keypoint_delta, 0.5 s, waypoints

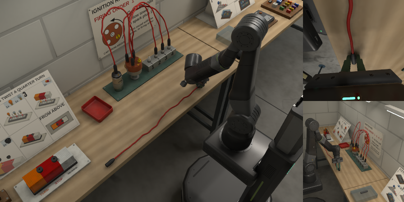R 227 1102 1033, 26 93 27, -72 0 70, 17. Base. Camera 1118, -2 77 64, 100 3 0

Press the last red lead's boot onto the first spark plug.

R499482505477506504502505481 B500500500
